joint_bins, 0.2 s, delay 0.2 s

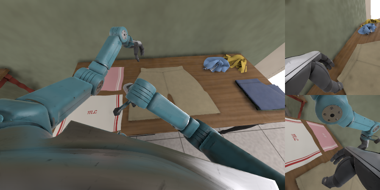R joints 39 -7 -66 111 9 -100 37, 326 135 1001, 1 -1 -100, 78 62 0, 55, tips 15 12 124, 21 82 125, 4 82 125. L joints 56 12 -17 59 34 -69 5, 669 184 1001, -1 -25 -97, -99 14 -3, 55, tips 15 -12 124, 21 -82 125, 4 -82 125. Torso joints 385. Base. Head 15 58. Camera 111 18 1426, 51 14 -85, 26 -97 0

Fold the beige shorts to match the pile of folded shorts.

129 128 129 127 130 129 126 148 128 128 128 128 128 128 128 128 128 129 128 128 126 128 129 127 147 128 128 128 128 128 128 128 128 128 128 128 128 128 128 128
